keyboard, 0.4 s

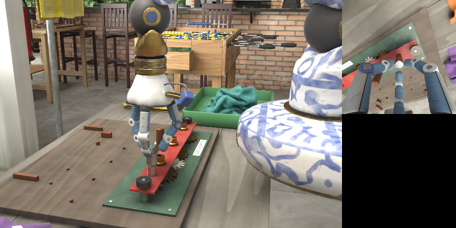R -37 279 674, 0 100 0, -96 0 -29, 27, tips 0 -21 146, 19 11 146, -19 11 147. Base. Camera 397, 0 30 95, 100 0 0

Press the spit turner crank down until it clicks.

> a1 r1 x5 thumb 0 3 1 index -2 -2 1 middle 5 -3 0
